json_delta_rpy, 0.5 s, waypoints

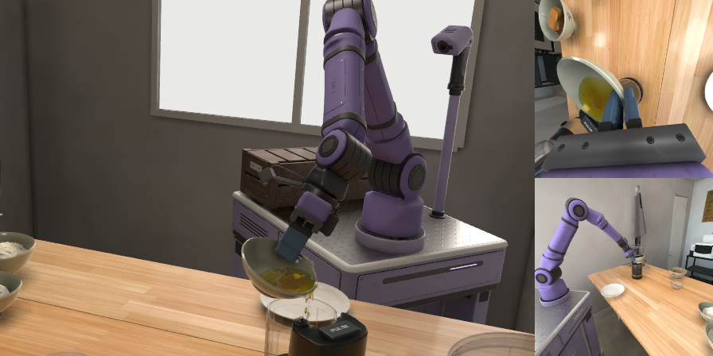R 604 -624 1139, 2 -53 -85, -81 49 -33, 7. Camera 1406 -1115 1513, -85 47 -25, 47 88 6

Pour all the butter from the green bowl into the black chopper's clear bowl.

{"arm": {"position": {"x": 2.7, "y": 2.9, "z": 3.7}, "rotation": {"roll": -3.0, "pitch": 4.1, "yaw": -0.2}, "grip": 0.00}}
